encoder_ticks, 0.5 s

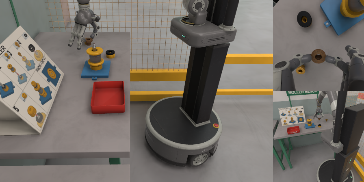R joints 17 38 2 89 -18 63 -62, 646 -164 955, 0 0 -100, 87 50 0, 39, tips 0 -32 158, 30 94 176, 0 30 160, -30 106 172. Torso joints 764. Camera 850 1088 1490, -31 -75 -59, -93 37 1
2244,2476,2072,3056,1839,2765,1348,39,0,-32,158,30,94,176,0,30,160,-30,106,172,764

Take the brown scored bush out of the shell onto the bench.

2263,2515,2074,3097,1863,2666,1359,24,0,-18,152,30,94,176,0,9,149,-30,108,170,764
